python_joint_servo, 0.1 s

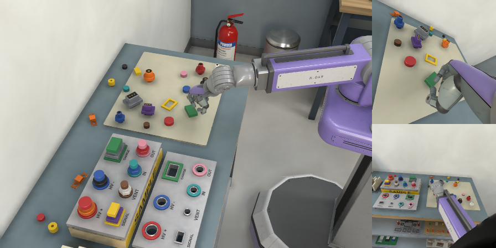R joints -29 87 16 -29 -70 67, 578 210 60, -4 7 -100, 86 -51 -7, 1, tips 18 34 104, 19 62 104, 6 36 87, -8 32 78, -18 32 70. Torso joints 696. Base. Camera 230 1204 1086, 25 -64 -72, -93 -38 1
arm.servo_j([-0.506, 1.515, 0.016, -0.509, -1.220, 1.166])
arm.gripper.move(0.001)
arm.move_thumb(0.018, 0.034, 0.104)
arm.move_index(0.019, 0.062, 0.104)
arm.move_middle(0.006, 0.036, 0.087)
arm.move_ring(-0.008, 0.032, 0.078)
arm.move_little(-0.018, 0.032, 0.070)
torso.move(0.696)
base.move(0.000, 0.000, 0.000)

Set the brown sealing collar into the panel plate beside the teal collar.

arm.servo_j([-0.410, 1.492, 0.013, -0.528, -1.238, 1.208])
arm.gripper.move(0.000)
arm.move_middle(0.006, 0.036, 0.086)
arm.move_little(-0.017, 0.032, 0.070)
